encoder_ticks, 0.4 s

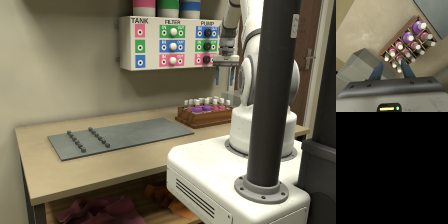R joints 33 41 81 0 59 7, 581 -345 180, 0 0 -100, 65 76 0, 50. Torso joints 496. Base. Camera -368 515 382, 83 -50 -26, -51 -86 2
2429,2512,2967,2048,2715,2128,50,496,0,0,2048

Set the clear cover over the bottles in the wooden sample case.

2499,2600,2797,2045,2794,2405,50,496,0,0,2048
